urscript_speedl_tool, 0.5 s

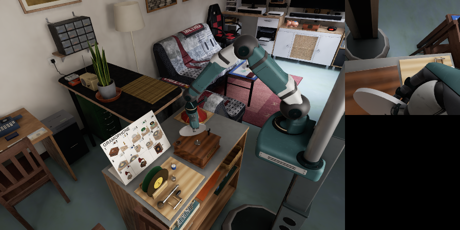R 73 813 956, 2 81 59, 4 59 -81, 2, tips 15 37 124, 24 53 125, 6 55 125. Base. Camera 1107, -4 60 80, 100 7 0

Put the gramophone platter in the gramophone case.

speedl(in_tool([0.076, -0.002, 0.043, -0.02, -0.76, -1.00]), a=5)
rq_move(255)
set_thumb([0.002, 0.001, 0.000])
set_index([0.000, 0.000, 0.000])
set_middle([0.000, 0.000, 0.000])
set_base([0.000, 0.000, 0.000])
